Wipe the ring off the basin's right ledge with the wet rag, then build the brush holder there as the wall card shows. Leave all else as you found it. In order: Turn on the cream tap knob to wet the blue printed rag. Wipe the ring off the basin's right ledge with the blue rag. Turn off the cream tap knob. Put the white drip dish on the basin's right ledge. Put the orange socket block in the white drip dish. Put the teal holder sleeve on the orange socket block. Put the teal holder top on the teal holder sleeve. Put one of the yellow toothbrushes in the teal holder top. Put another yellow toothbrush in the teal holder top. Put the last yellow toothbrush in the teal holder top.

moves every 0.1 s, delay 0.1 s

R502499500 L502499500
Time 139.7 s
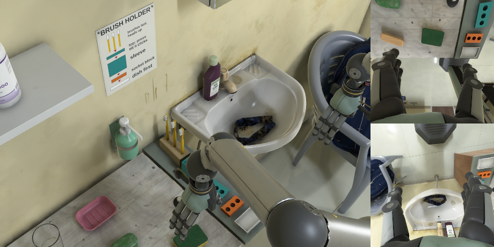C548 R617742464500600500423500436126t500425645i523574647m500574647r477574647e687655489 L508757393501600500577499564126t500576645i523426647m500426647r477426647e546659332

R502497500 L502497500
R502492500e499493500 L501491500e499493502
R502485499e498485501 L501484499e499485502
R502479499e498480500 L502478499e499479502
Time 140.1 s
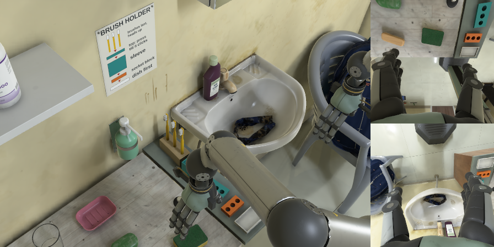C548 R617739465501600500423500436126t500425645i523574647m500574647r477574647e687653489 L508755393501600500577499564126t500576645i523426647m500426647r477426647e547658332

R502474500e499478499 L502473499e501477502
R501474500e500478499 L502473500e501477503
R501477500e499479500 L502477500e500479503
R502480500e498480500 L502480500e499480503
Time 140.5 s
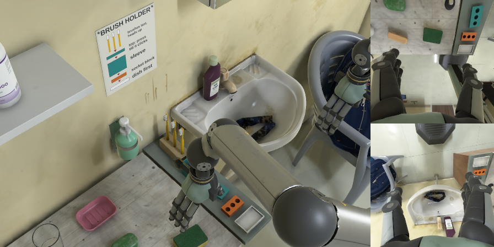C548 R617729464501600500423500436126t500425645i523574647m500574647r477574647e687644488 L508744393501600501577499564126t500576645i523426647m500426647r477426647e547648332

R502479500e499480500 L501479500e499480503
R501479499e499480500 L501478500e499480503
R502481499e498481501 L502480500e499481502
R502481500e498481501 L502480500e499481502
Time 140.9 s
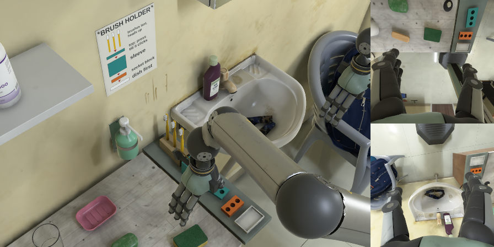C548 R617720464501600500423500436126t500425645i523574647m500574647r477574647e687635488 L508735393501600500577499564126t500576645i523426647m500426647r477426647e547639332

R502480500e499480500 L502479500e499480502
R502480500e498480501 L502480500e499480502
R502486500e497483502 L502486499e497483503
R502493500e497491502 L502493499e497491503
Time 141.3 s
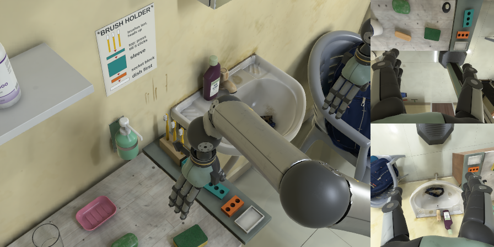C548 R617712465501600500423500436126t500425645i523574647m500574647r477574647e687626488 L508727393501600501577499564126t500576645i523426647m500426647r477426647e547631332

hold
hold
hold
hold
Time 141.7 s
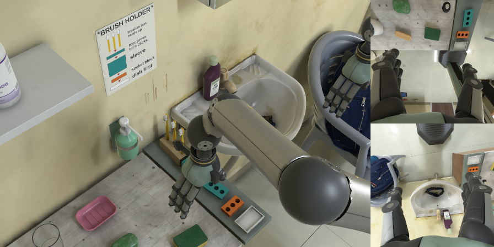C548 R617711465501600500423500436126t500425645i523574647m500574647r477574647e687624489 L508727393501600500577499564126t500576645i523426647m500426647r477426647e546628332

hold
R500501503500500501500
R496505514499501503500
R491513532497503505500
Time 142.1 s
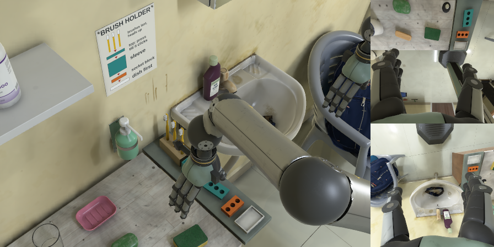C548 R616711466500600500423499436126t500425645i523574647m500574647r477574647e687624489 L508726393501600500577499564126t500576645i523426647m500426647r477426647e546628332

R490523553496505507500e511531527
R495536570498507508500e516541532
R507549584500509506500e522547532
R523561591503510504500e526551529
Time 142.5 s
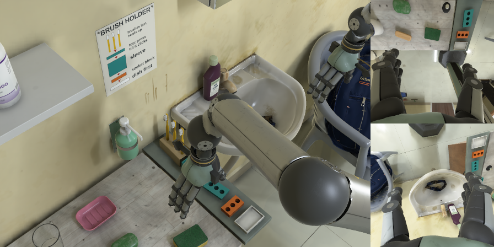C548 R612724491490599496418489444126t500425645i523574647m500574647r477574647e692636499 L508726393501600500577499564126t500576645i523426647m500426647r477426647e546628332

R540567586505509500500e528548523
R553568577506509496500e527546518
R555558559506507495500
R548545541505505495500
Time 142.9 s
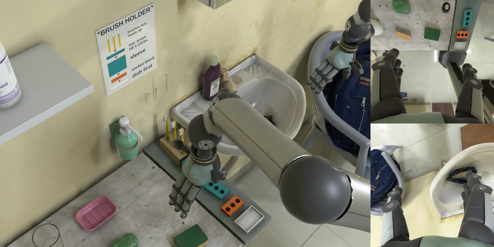C548 R630753526492600502411494455126t500425645i523574647m500574647r477574647e704657510 L508726393501600500577499564126t500576645i523426647m500426647r477426647e547628331

R530525522503503496500
R511507507
R503500500
R500499498501500500500
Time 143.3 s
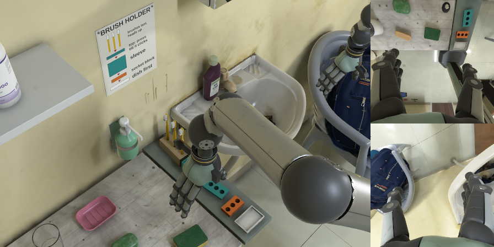C548 R641763535497600506409500458126t500425645i523574647m500574647r477574647e710664511 L508726393501600500577499564126t500576645i523426647m500426647r477426647e546628331

hold
B501500502
B505503511
B511508526
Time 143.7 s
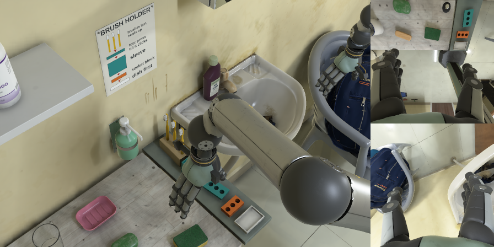C548 R640763534497600506410500457126t500425645i523574647m500574647r477574647e709664512 L508726392501600500576499565126t500576645i523426647m500426647r477426647e546628331

B518513543
B523516556
B526519564
B526519564
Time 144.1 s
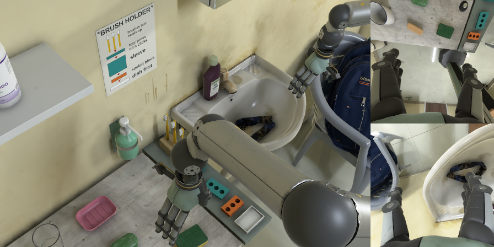C548 R608763532496600506416500445126t500425645i523574647m500574647r477574647e684664518 L498726373501600500566499575126t500576645i523426647m500426647r477426647e544628320

B524517559
B520514550
B514511537
B507506520
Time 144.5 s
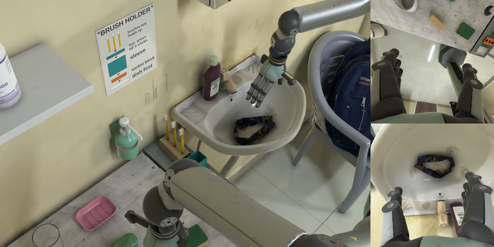C548 R570762521496600505427500432126t500425645i523574647m500574647r477574647e647664521 L488727346501600501553499585126t500576645i523426647m500426647r477426647e544628301

hold
hold
hold
hold
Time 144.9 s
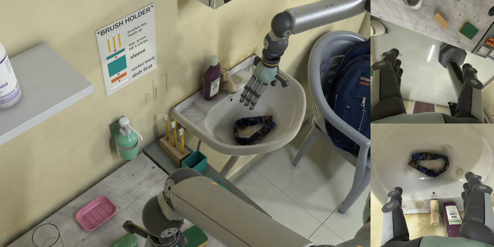C548 R567762520495600505428500430126t500425645i523574647m500574647r477574647e640664521 L488726343501600501551499586126t500576645i523426647m500426647r477426647e544628297

hold
hold
hold
hold
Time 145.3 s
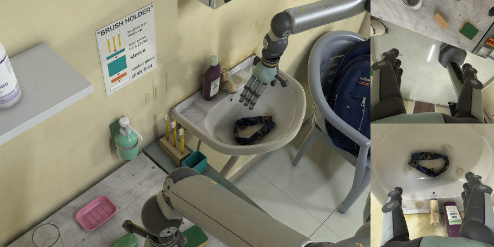C548 R567763520495600505428500430126t500425645i523574647m500574647r477574647e639664521 L488726343501600501551499586126t500576645i523426647m500426647r477426647e544628298

hold
R502500500
R500506501501500501500t500504500i500496500m500496500r500496500
R498514502502500502500t500507500i500493500m500493500r500493500
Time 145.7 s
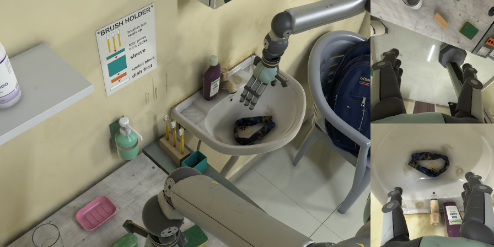C548 R567763520495600505428500430126t500425645i523574647m500574647r477574647e639664521 L488726343501600501551499586126t500576645i523426647m500426647r477426647e544628297

R496524504504500504500t500510500i500490500m500490500r500490500
R495532506505500506500t500510500i500490500m500490500r500490500
R495537507506500506500t500509500i500489500m500489500r500489500
R495538507506499506500t500507500i500489500m500489500r500489500e499527503
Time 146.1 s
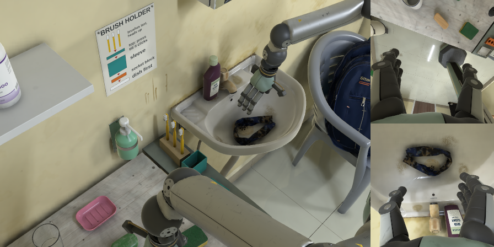C548 R564775522489599511428500430109t500435646i523562647m500562647r477562647e639669522 L488726343501600501551499586126t500576645i523426647m500426647r477426647e544628297

R494536506506499507500t500506500i500489500m500489500r500489500
R494534507506500507500t500506499i500489499m500489499r500489499
R494531507506500506500t500507499i500489499m500489499r500489499
R494530507505500505500t500508499i500489500m500489500r500489500
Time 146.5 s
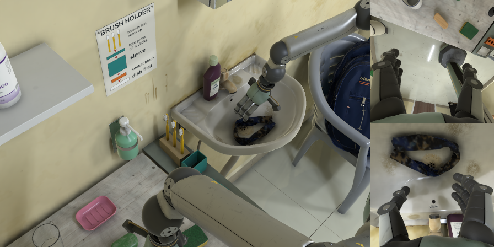C548 R561791526480596520429500430088t500443646i523549647m500549647r477549647e638680523 L488726343501600501551499586126t500576645i523426647m500426647r477426647e544628297

R493527506505500505500t500509499i500489500m500489500r500489500
R494524507504500505500t500509499i500488500m500488500r500488500
R496519506503499504500t500510500i500489500m500489500r500489500
R497513504503499503500t500510500i500495500m500495500r500495500
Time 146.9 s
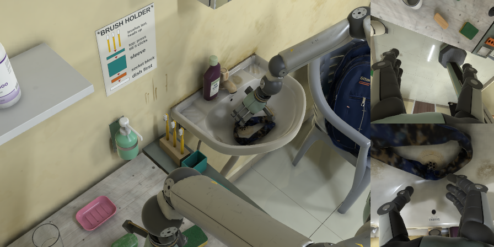C548 R558802529474593526429500430066t500452645i523536646m500536646r477536646e636687522 L488726343501600501551499586126t500576645i523426647m500426647r477426647e544628297

R498506502t500510500i500495500m500495500r500495500
R500502500t500511500e494500498
R500500500t500504500i500499500m500499500r500499500
Rt500506499i500496499m500496499r500496499
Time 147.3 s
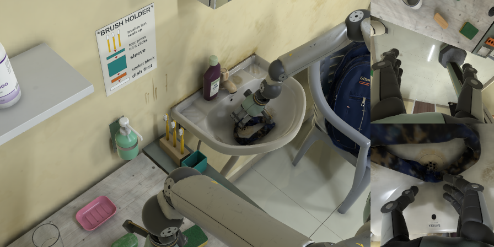C548 R557805530472592528429500429050t500462645i523530646m500530646r477530646e635690521 L488726343501600501551499586126t500576645i523426647m500426647r477426647e544628297

Rt500501500i500499500m500499500r500499500
Rt500504500
Rt500502500i500500501m500500501r500500501
Rt500511498i500495499m500495499r500495499
R502499499t500501500i500501500m500501500r500501500
R502498499t500500501i500501500m500501500r500501500
